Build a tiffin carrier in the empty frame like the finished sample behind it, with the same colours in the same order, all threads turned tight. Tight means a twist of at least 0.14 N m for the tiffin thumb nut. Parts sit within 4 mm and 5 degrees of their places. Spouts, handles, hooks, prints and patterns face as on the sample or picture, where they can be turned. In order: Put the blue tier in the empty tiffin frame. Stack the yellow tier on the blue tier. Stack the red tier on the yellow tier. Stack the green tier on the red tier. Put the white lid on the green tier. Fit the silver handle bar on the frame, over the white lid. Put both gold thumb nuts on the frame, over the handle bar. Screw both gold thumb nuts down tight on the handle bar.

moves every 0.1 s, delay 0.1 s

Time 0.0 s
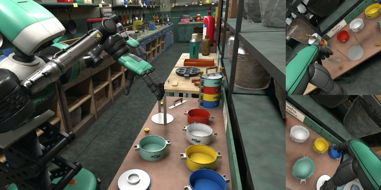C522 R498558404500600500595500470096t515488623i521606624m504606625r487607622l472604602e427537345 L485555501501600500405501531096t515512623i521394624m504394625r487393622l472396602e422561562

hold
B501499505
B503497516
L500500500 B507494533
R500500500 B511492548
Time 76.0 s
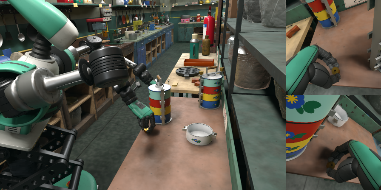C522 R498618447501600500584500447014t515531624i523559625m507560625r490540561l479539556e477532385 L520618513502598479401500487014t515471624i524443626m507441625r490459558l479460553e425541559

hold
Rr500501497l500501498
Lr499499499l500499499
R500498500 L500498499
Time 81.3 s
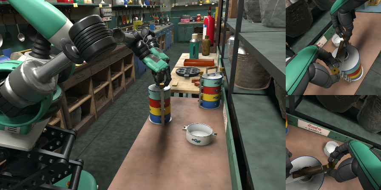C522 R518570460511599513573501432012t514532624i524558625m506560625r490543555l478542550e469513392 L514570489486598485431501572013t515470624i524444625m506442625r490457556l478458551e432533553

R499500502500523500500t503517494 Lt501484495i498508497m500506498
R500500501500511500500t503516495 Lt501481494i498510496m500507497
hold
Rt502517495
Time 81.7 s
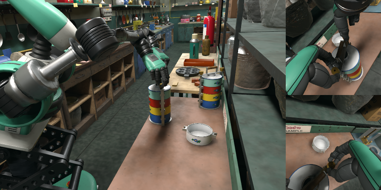C522 R518570460514599509551501414013t514532624i524559625m505560625r490543555l478542550e469515398 L514570489486598485431501572012t515470624i524444625m506442625r490457556l478458551e432533553

hold
Rt502513496i499494498m500492497 Lt500486496i498507497m500505498
R499500501500498500500t501505499i500498499m500497499 Lt500495499i499502499m500502499
R499501501500494499500t500499500i500501500m500501500 L499501501t500501500i500499500m500499500
R499501500502482497500i500501500m500501500 L499501501500498501500t500501500i500499500m500499500
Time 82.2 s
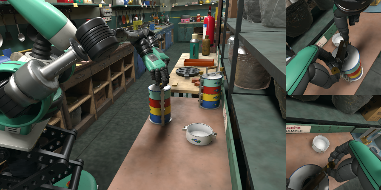C522 R518570460514599509554500416015t515531625i524560625m505561625r490543555l478542550e469514398 L514570489486598485431501572014t515471624i524443625m506441625r490457556l478458551e432533554

R500501499504468496500t500498500i500501500m500501500e501492461 L499501501500494501500t500502500i500499500m500498500
R500501498507457495500t500497500i500502500m500502500 L500501501498482501500t500502500i500498500m500497500
R500500497508452495500t500495500i500506500m500505500r500499501l500499501e500503436 L499500502497468502500t500505500i500493500m500493500r500501501l500501501
R500500497507450497500m501505500r500499502l501497503 L498499502495458502500i500490499m500493500r500501502l500500503
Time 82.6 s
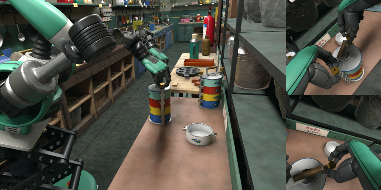C522 R518571460512596524590500456021t515528625i524563625m505564625r490543556l478542551e469513377 L514571490487597480416500554021t515474624i524439626m506437625r490457556l478458551e428532556

R501499498505450498500t500498500r500498506l500499504e498519443 L497498502495454502500t500502500r500502506l500501504e480489507
R502500498503452500500r500499504l501498504 L497499501495452501500t500499500i499497500r500501504l501503504
R503500499502453500500t500501500r500499507l501499505 L497500500496452500500t501497500r500503504l501502505
R504500500501454500500 L497500499498453500500r500502503e503482492
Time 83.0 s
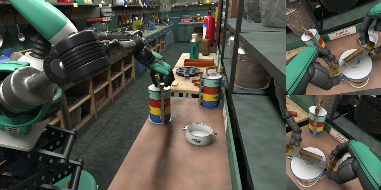C522 R517570460494595530598500522027t515526625i524567625m506567625r490541562l479539556e468522359 L514570490503595470400500492028t515475624i524432625m506432625r490460561l478461556e421526558

R504500500501454500500r500499504l500500503 L498499498499454500500r500501503
R504500501501457500500r500500502e511535500 L499499498500453500500l501500502
R503500501501461500500l500500501e513534509 L499499498501451500500r500499502
R501500501500468500500 L498499497501452500500
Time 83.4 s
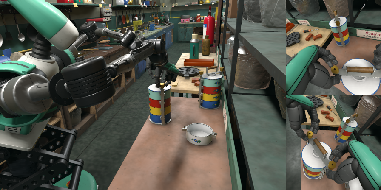C522 R518570460478595522568499573026t515526625i524567625m506567625r490540566l478539559e472535357 L514571490521595476426500433026t515474624i523433625m506432625r490461565l479461559e429517549

R500500501500476500500 L498499497501458500500e532487466
R500500501500485500500 L499499498501467501500e529500474
R500500500500493500500 L499500499500476501500r500500501
L499500499500485501500
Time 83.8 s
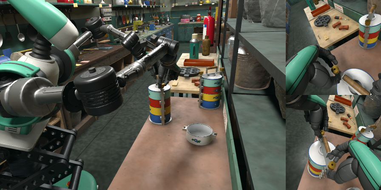C522 R518570460474595516548499588026t515526625i524567625m506567625r490541566l478539559e474539361 L513570490529595489466500406026t515474624i523433625m506432625r490460566l479461560e439515538

L499500499500493500500
hold
hold
hold
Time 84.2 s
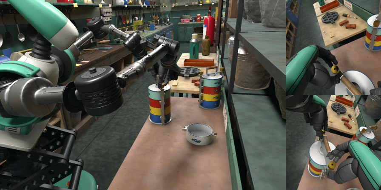C522 R518570460474595516548499588026t515526625i524567625m506567625r490541566l478539559e474539361 L513571489530595491472500404026t515474624i523433625m506432625r490460566l479461560e440514536

hold
R501499500t500503500i500498500m500498500 L500499500500502500500t500499500i500502500m500501500
Rt500506500i500495500m500495500 L500499500500506500500t500496500i500504500m500504500
R501499500500502500500m500495500 L500499501500517501500i500505500
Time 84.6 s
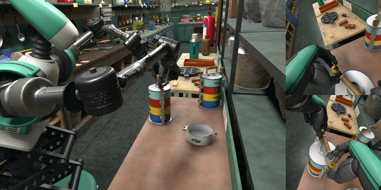C522 R518570460474595516548499588022t515529625i524565625m506565625r490541566l478539559e474539362 L513571489530595490469500405023t515472624i523434625m506433625r490460566l479461560e440514537

R500499499500506500500t500505500i500495500m500495500 L500500502500531501500t500496500i500505500m500504500
R499499499500518500500t501504498i499499499m500499499 L500500503500546500500t500497500i500505500m500499500e467520541
R498500499500530500500t501514495i499495498m500495497r500500498l500501499 L501500503499556500500t500497500i501500500
R498500499500539500500t503525490i498490496m500491495r500500497l501500497 L501500503499556500500t500499500i500501499m500499500
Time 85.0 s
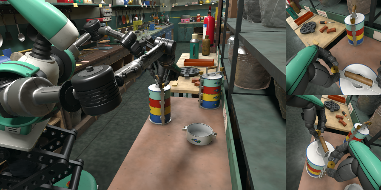C522 R518570460478595521567499574015t515532624i524562625m506561624r490541566l478539559e472536358 L513571490518595476422499438017t516469624i524438626m506435625r490460566l479461560e429521551

R497499499501544500500t504532485i498485494m499486493l501501497e489469493 L502499502500551499500t501489496i499507497m500507498r500499499l500500499
R497499499501547500500t505531486i497484494r500500497 L502499502500547499500t502477491i498514495m500513495r500500497l500500497
R497499499500547500500r500500497l501501498e498478513 L502500502499547500500t503468485i497518494m499516493l501500497
R497498500500547500500t505529487m500486494l500500498 L503499502499547500500i497516494r500500497e504518504
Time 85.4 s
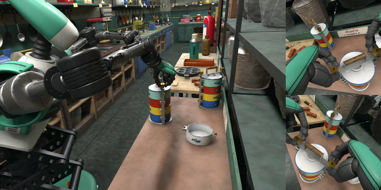C522 R518570460494595531598499521012t515535623i524562625m505560624r490541562l479540556e469525358 L513571490499595470400499502011t516465623i524441624m506437624r490460564l479461557e422529558

R497498500500550500500i497483494r500500497l500500498 L503499502499547500500m499516493r500500497l501499497
R498499500500554500500 L503500501499548500500m500517493
R498498501500556501500t502530487m500488495r500501497l500501498 L502499500499543500500r500500497l500500498
R497498501500556501500t502529487i498484494m500489495l500501498e500487562 L501499499499531500500t502472487r500500497l500500498
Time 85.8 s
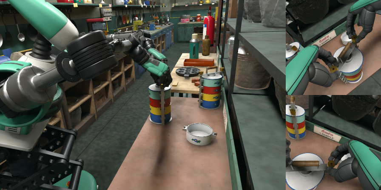C522 R518570460516595528587500450012t516534624i523562625m506559624r490541559l479540553e472519376 L514570490482595476421501562010t517464623i524442624m505437625r490460561l479460555e430534555

R497498501500548500500t501527488i498485494m500490495 L500499499499518501500t501473488i497514495m501516493l500500498
R497498501499534499500t502526489i498486495r499501498l500501499e496496539 Lt501474488i497512495r500499498l500499498
R498498500500519500500t502525490i498487495m499491495l500501499 Lt501475489m500515493r500499498l500499498
Rt502524490i498488495 Lt501476490i498511496m499515494
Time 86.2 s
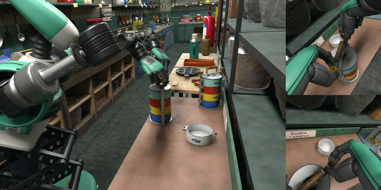C522 R517571460527595516551500414012t515534624i524561625m507560624r490542556l478542551e471517393 L514570490478595478432501573010t516465623i523442625m507437625r490460558l479459552e433535553

Rt502523491m499491496r500501499 Lt501477491m499514494r500499499l500499499
Ri497489496 Lt501478491i499510496
Rt503525490i497488496m500490496 Lr499498499
R499498499500499500500t502514496i499493498m500494498 Lt501488496i499505498m500508497r500499500
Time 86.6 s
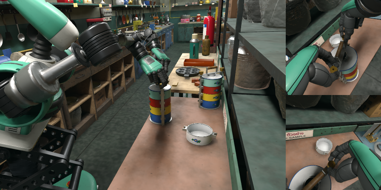C522 R517571460527595516550500414012t514533624i524561625m506560624r490543556l478542551e471517393 L514570490478595478432501573010t515465623i524443624m506436625r490458556l478459551e433535553

R499499500500497500500t500501500i501499500m500499500 L500499500t500499500i499500500m500501500r500501500
R500499500500490500500t500499500i501500500m500501500 Lt500501500i499499500m500499500
R501499499500476500500t500499500i500501500m500502500 L500499500500498500500t500501500i499499500m500499500
R502499498500461500500t500499499i500502499m500502499e500497457 L500500501500490500500t500501500i500498500m500498500
